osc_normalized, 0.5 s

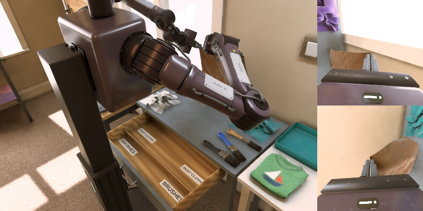R 605 -115 1149, 86 0 -50, -50 0 -86, 3. L 605 132 1125, 85 0 -53, 53 0 85, 2. Base. Camera -241 -683 1613, 45 67 -59, 78 -61 -10

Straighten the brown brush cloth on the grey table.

[0.025, -0.022, -0.097, 0.002, 0.049, -0.005, 0.93, 0.019, 0.041, 0.028, 0.000, 0.000, 0.000, 0.95, 0.000, 0.000, 0.000]
